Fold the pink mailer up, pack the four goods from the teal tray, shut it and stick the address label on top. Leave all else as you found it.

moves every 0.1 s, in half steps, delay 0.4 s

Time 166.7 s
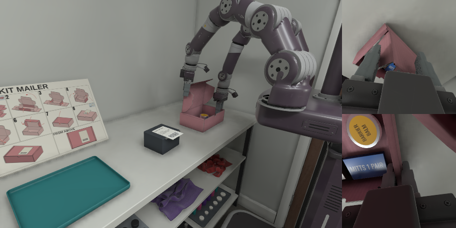C520 R581597528496600503563500578014e604476507 L526561504490597520502480598065e561466443

hold
hold
R501500498500500500520
hold
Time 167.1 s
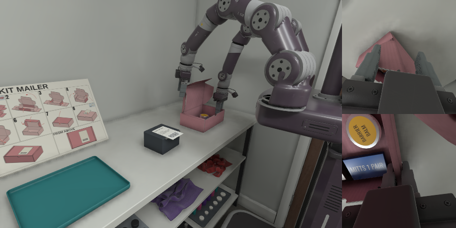C520 R581597528496600503562500578014e604476507 L520561498489597519493480598065e558465440

hold
hold
hold
hold
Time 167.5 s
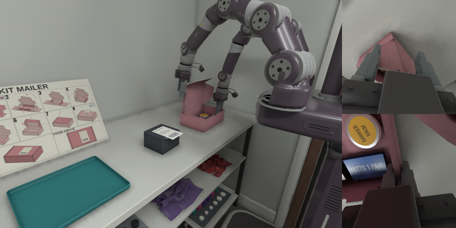C520 R581597528496600503563500578016e604476507 L520561498489598519493480598065e558465440

R503474499
R505432498500504500500
R507418503501510503532
R510436511504518506500
R517444524505530513500
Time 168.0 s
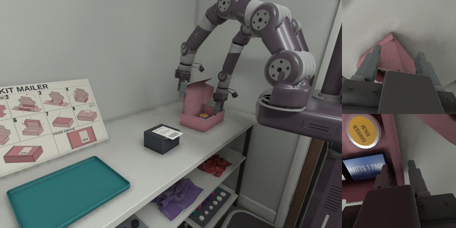C520 R581597528496600503562500578034e604476507 L520561498489598519493480598065e558465440

R533430538506544520500
R533420551505550522500
R516424568500552522500
R481432575495554520500
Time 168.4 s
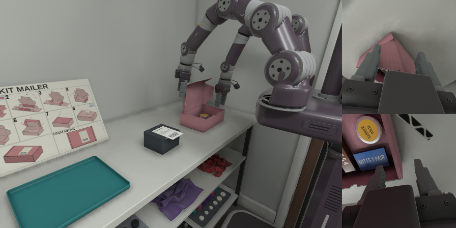C520 R583583529493600505568501573066e611465503 L520561498489598519493480598065e558465440

R445440573488554516500
R425440559483550512500
R420430541481542507500
R440438522485528504500
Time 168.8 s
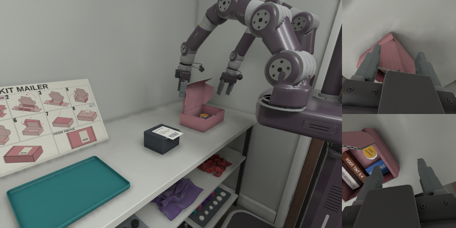C520 R588567541479597512589513544066e624455501 L520560498489598519493480598065e558465440

R473470505495512502500
R496492498
R501498498
hold
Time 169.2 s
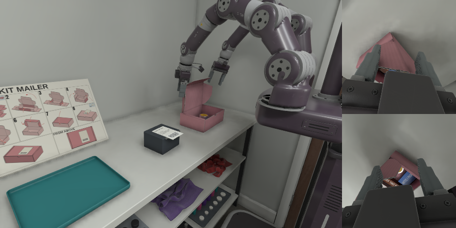C520 R573553555475597509597524506066e620455505 L520561499489598519493480598065e558465440

R495500502501490498500
R485498508502472496500
R478496514504460495500
R477498516504458495500
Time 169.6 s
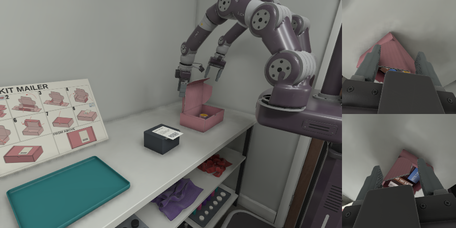C520 R570549556475597508597525500066e619455505 L520561498489598519493480598065e558465440

R480506506504470497500
R482518487
R484526474500502500500
R484530472500506500500
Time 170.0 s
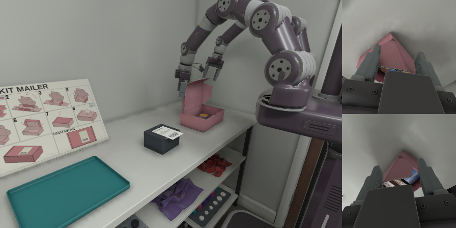C520 R567549558477597505596522518066e617457508 L520561498489598519493480598065e558465440

R483532472500506500500
R482532473500506500500
R489524472500512500500 L504498500500498500500
R501514470500524500500 L513500504
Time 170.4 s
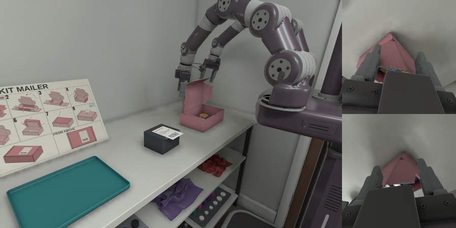C520 R562553557478597503593520530066e613461509 L520561498489598519493480598065e558465440

R501502465499520502500 L525500512
R492498461499504502500 L532498520502506501500
R488500461501486503500 L533500523504518500500
R491502463500470504500 L533502518506528501500
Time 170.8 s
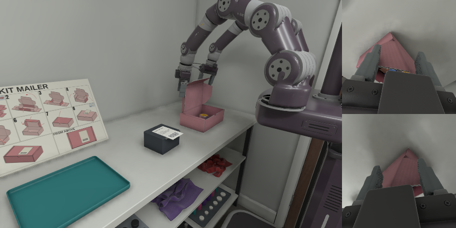C520 R559560551478598504595520524066e610463508 L520561499489598519492480598065e559465440

R500504464498468508500 L536506508508532502500
R511510463497472510500 L539512497511528501500
R522516464496478513500 L540518486513522500500
R531522464495484515500 L542522478516516499500
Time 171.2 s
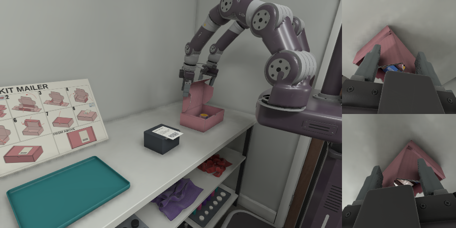C520 R558561543477597505596521520066e609460503 L526561503490597521498479598065e561465442

R533528469495486515500 L539528474515514496500
R532532471494484513500 L535534474513516495500
R528538474492484512500 L529540476512516497500
R523542476492484512500 L526542479512516497500
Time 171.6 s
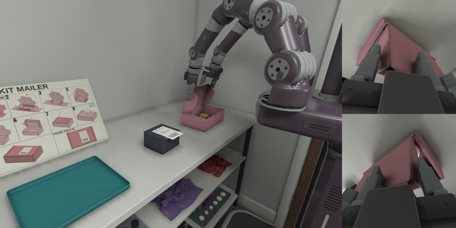C520 R559563536470595498587528540066e612460502 L534564503494595530519472594066e564463440

R520534485496488509517 L519534480510514498518
R521520499498494504500 L506520478505506498500
R516508503 L498508481
R508502502 L498502490
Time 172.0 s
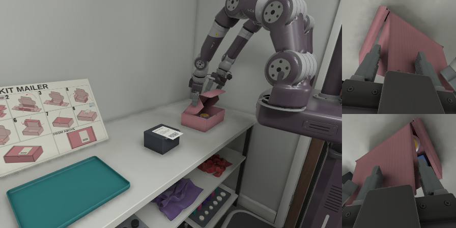C520 R566571530460591490578539548066e617463503 L541571497500591541528461588066e565465435

L501484494498504499500
L502454492492512498500
L503436490487518498500
L503430488487520498500
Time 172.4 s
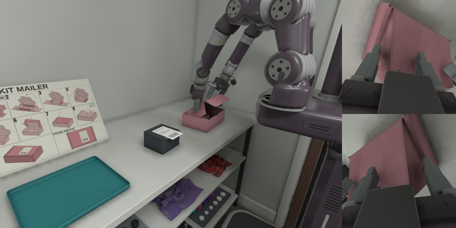C520 R570576529457589486574544551083e619468506 L543576494504589545533457584065e565470432

L504454506490520497472
L499498539497522496500
L497528565504522495460
L496534573506524496472
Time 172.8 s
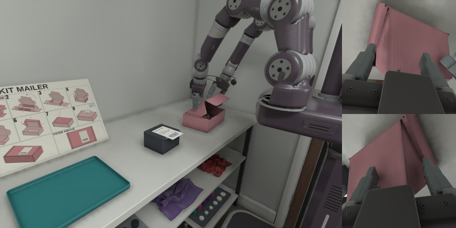C520 R570576529457589486574544551083e619468506 L543568492508591540539460583084e565463431

L497534572506524496462
L499534571508522497500
L503530555508516497500
L508524529
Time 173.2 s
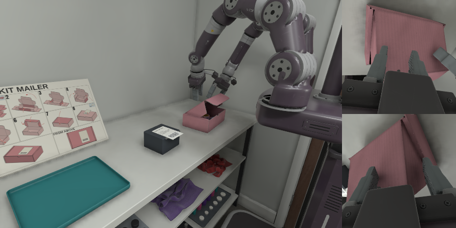C520 R570576529457589486574544551083e619467506 L543566500516592536551461577038e562466436

L514522513
L515522510502500501500
L513518506
hold
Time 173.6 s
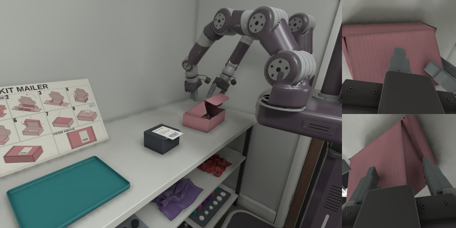C520 R570576529457589486574544551083e619467506 L543574515525590535562457566000e557479447

hold
hold
R509468495501490494500
R519440493503478490500 L501498498
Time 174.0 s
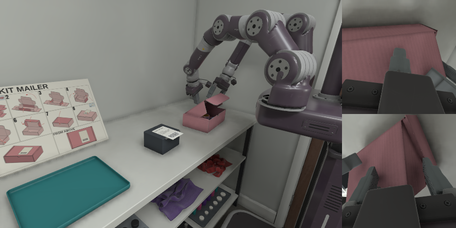C520 R570576529457589486574544551083e619467506 L546579517525590536562457565000e558483449

R523430493502474487500
R523432489501474489465
R533446458498476495500
R540462426496478503460
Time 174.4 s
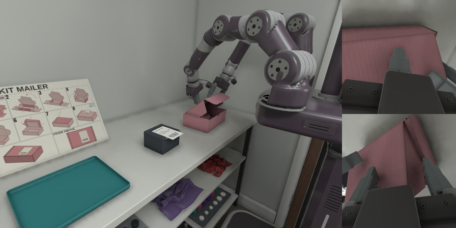C520 R571573529459590485573542553083e619465505 L546579517525590536562457565000e558483449

R541474411495478506466
R533482414493478505466
R514494420494482504500
R495510429496488503500
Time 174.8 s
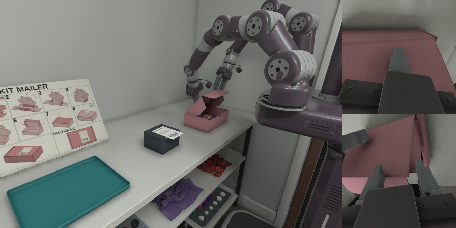C520 R577560525468592479564538567048e624456500 L546579517525590536562457565000e558483449

R485526439
R482540449
R485548471
R490550493
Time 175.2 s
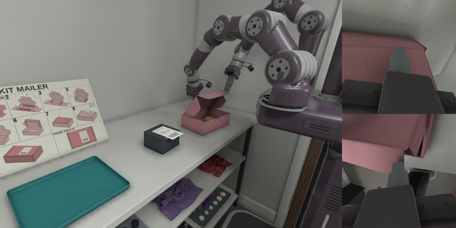C520 R583557507468590471552542574000e629451490 L546579517525590536562457565000e558483449

R488548507
R480544513
R471534519
R466522524
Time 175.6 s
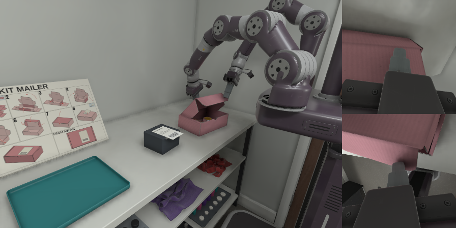C520 R580565497468590469550543575000e625455489 L546579517525590536562457565000e558483449

R478510514
hold
hold
R501498498
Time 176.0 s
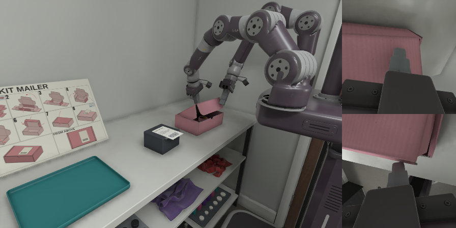C520 R575574500468590469550544575000e618462495 L546579517525590536562457565000e558483449

hold
hold
L502500501500502500500
L505504504500504500500
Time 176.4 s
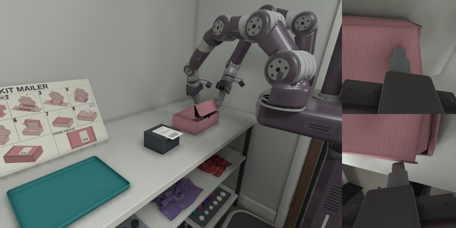C520 R572576502468590469550543575000e616464496 L546579517525590536562457565000e558483449

L506506505500506500500
L508506506500506500500
R495506502499506502500 L506506505
R488514507499514502500 L505506503
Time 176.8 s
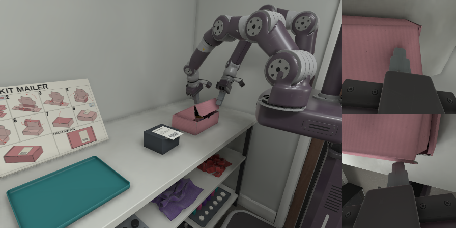C520 R572576502468590469550543575000e616464497 L546579518525590536563457565000e558483450

R483516512500514500500
R482514514
R487508509
hold
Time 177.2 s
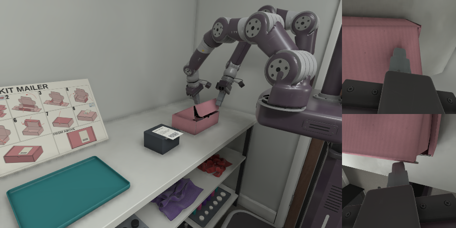C520 R572577502467589470552544573000e616465497 L547580519526590535565457563000e558485451

hold
R502500501 L504506497
R503504499 L503512499
R504506497502502501500 L504518497
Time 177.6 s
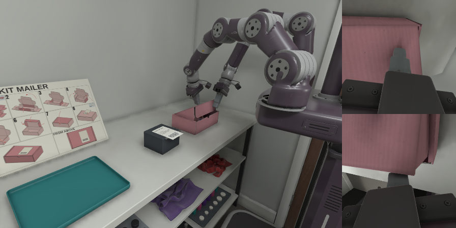C520 R569580505466590471556544571000e613468499 L547580519526590535565457563000e558485451

R504506495 L504518495
R511504492 L505516494
R513502491 L508516493500502500500
R521498488 L505514494
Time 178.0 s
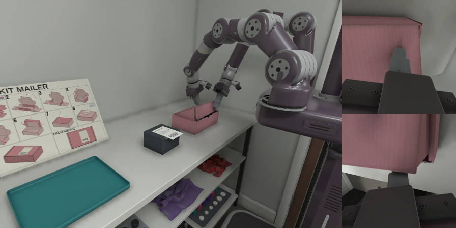C520 R569581504466590471556544571000e613468499 L547581519526590535565457563000e558486451

R525494490 L505512494
R517494493
R509496495 L502500496
R521492499e506488505 L497478501e499504502
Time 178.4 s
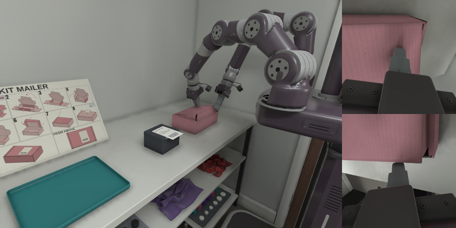C520 R571582503465590472556544570000e614469498 L547584519526590535565457562000e558487451

R533486500 L496458505
R525488499 L497464501
hold
hold
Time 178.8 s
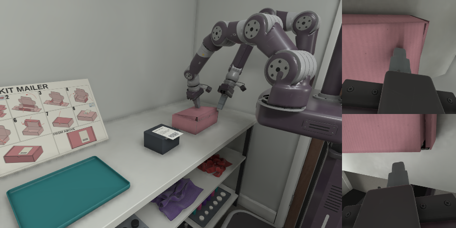C520 R575581502465590472556544570000e617467497 L548584518526590535565457562000e558488452

hold
hold
R509500518504498500500 L487492454498496504500
R518504537509498500500 L475490410499490506500
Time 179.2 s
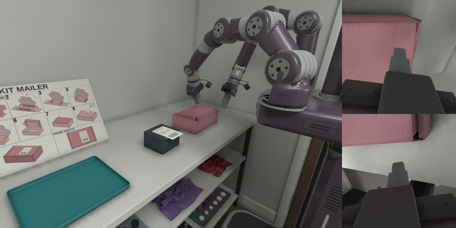C520 R579579502465590472556544570000e620465497 L547579519526590535565457562000e559485450

R518506542509498500500 L469490394498490508500
R516508541510500498500 L467492393496490509500
R510512545512500499500 L465496392496492509500
R505516545512500499500 L464502391497496512500
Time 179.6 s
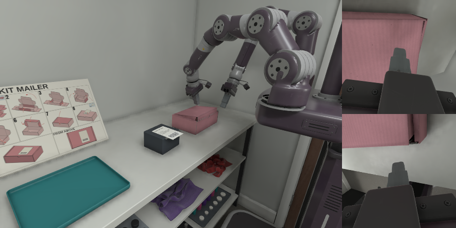C520 R580580506466590474555542572000e620465498 L545578513524591535565458564000e558483448

R501518543512500497500 L463504393496498513500
R496522540511502496500 L465510399497498512500
R485530535510502498500e493512510 L475532414497498510500e483500470
R474538530509502500500e477534520 L487554436498500508500
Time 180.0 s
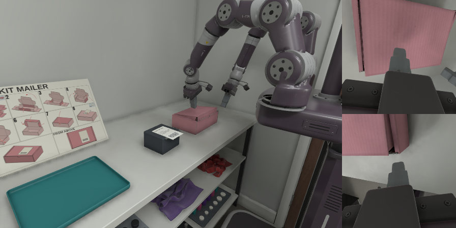C520 R583582515466592480555537575000e621466502 L537577489515592536563463569000e557473435

R476540517 L494564462497500505500
R482538505 L502566483
R486534493504500502500 L511560501498500504500
R487530485 L515550510
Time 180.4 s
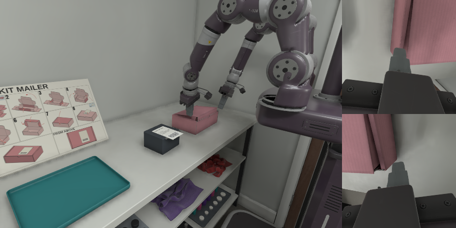C520 R581588524468594487556530577000e619471506 L530582470507593535565469570000e555470424

R494514488 L510526507
L504508502
R501498498
hold
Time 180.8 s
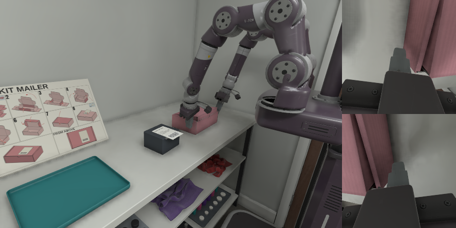C520 R576597525468594489556529577000e614479509 L531596468505594534566471570000e553480425

R499498497 L503498499
R496498494 L505498504
R496498489 L509498509
R495498487 L511498510
R494498488 L511498510
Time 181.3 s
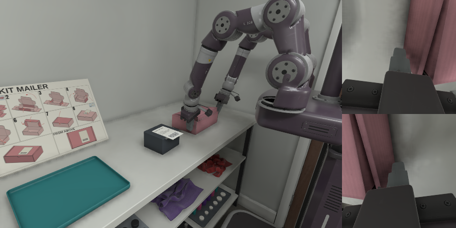C520 R576598524467594489556529577000e613481508 L532599468505594534565471570000e553483426

hold
hold
hold
R498498495 L504500502
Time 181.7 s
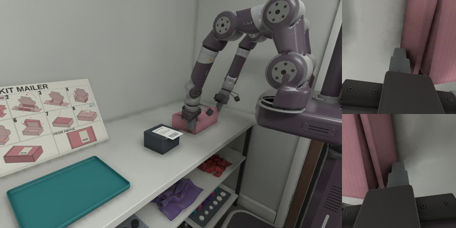C520 R575598522467594489557529577000e613481507 L533599470505594534566472570000e554483427

R497496492498500499500 L505496503499500497500
R501486489491500491500 L509486500494500490500
R505472489484500483500 L512474497487502480500
R507464486477500478500 L515464496482502473500
R507462486475500474500 L515460496479500470500
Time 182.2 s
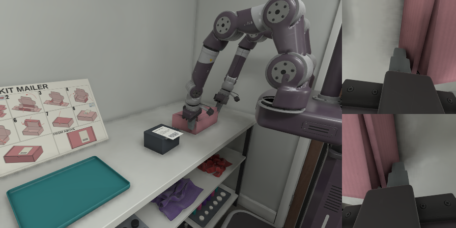C520 R574598522467594490557528577000e612481506 L534599471504594534565472570000e555483428

R507462486474500472500 L513458495477500469500
R504462487474500472500 L511460496477500469500
R503464488474500472500 L509462500479500470500
R502468492477500473500 L506468501480500473500
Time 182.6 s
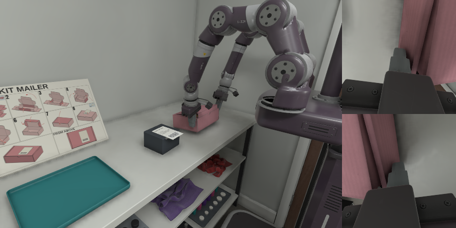C520 R576593521479596480560529574000e608475510 L535594470516596524562471573000e550478432

R501480494485500484500 L504480500488500483500
L504492500497500492500
hold
hold
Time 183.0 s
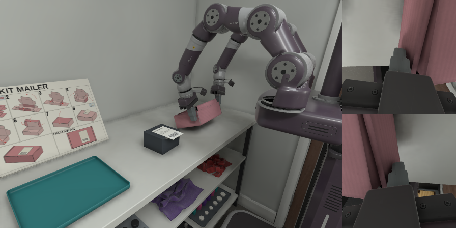C520 R577585519500593463567527569000e604474512 L537586469537593506556473578000e546477435

hold
hold
R498510495506500512500 L503510504511498510500
R496524494516500523500 L502522505521498521500
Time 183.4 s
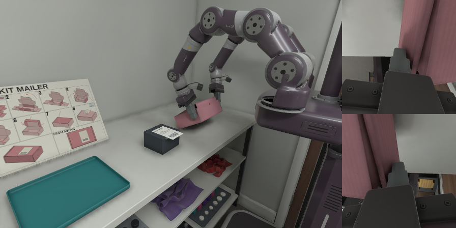C520 R577583519507590458569526568000e603476513 L537583468543590500554474580000e544479436

R496528494518502527500 L505528504524500525500
R495528496518502527500 L502528505524500525500
R492530498520500527500 L498530508524500525500
R491532500520500527500 L497532510522500524500
